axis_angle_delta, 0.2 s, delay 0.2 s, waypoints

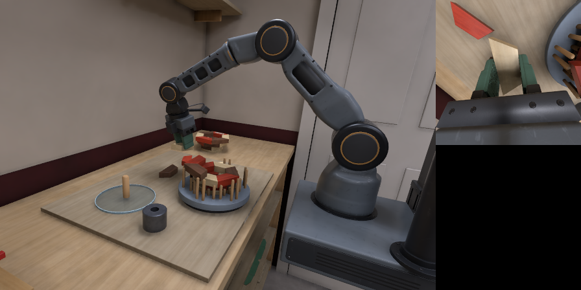R 572 -48 128, -9 -25 -96, -92 38 -1, 33. Base. Camera 149 664 373, 37 -88 -29, -91 -40 7

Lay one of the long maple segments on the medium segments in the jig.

position: -5.6 1.7 1.9; rotation: -0.01 0.11 -0.99 16.6; gripper: 0.0
base: 0.0 0.0 0.0
